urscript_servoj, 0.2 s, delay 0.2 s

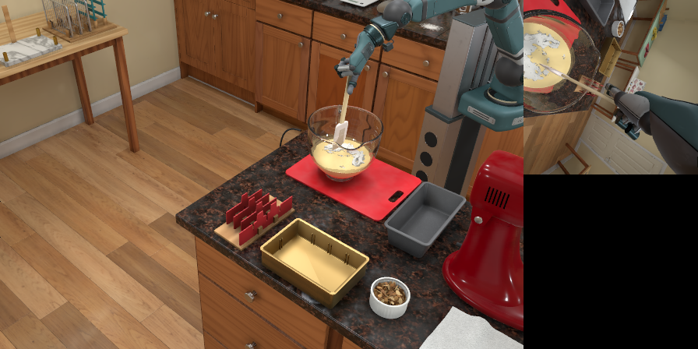R joints 97 27 71 26 -83, -63 -715 1249, -67 -53 -52, 72 -65 -26, 0, tips 66 95 79, 23 46 58, 5 45 53. Torso joints 642. Base. Camera 968 -1634 1915, -66 45 -60, 55 83 1
servoj([1.6977, 0.4664, 1.2445, 0.4614, -1.4430])
rq_move(255)
set_thumb([0.066, 0.095, 0.079])
set_index([0.023, 0.046, 0.058])
set_middle([0.005, 0.045, 0.053])
set_torso([0.642])
set_base([0.000, 0.000, 0.0000])

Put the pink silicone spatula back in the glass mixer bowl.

servoj([1.7033, 0.4454, 1.4242, 0.3214, -1.4488])
set_thumb([0.065, 0.095, 0.080])
set_index([0.023, 0.047, 0.056])
set_middle([0.005, 0.046, 0.053])
set_base([0.000, 0.000, 0.0002])
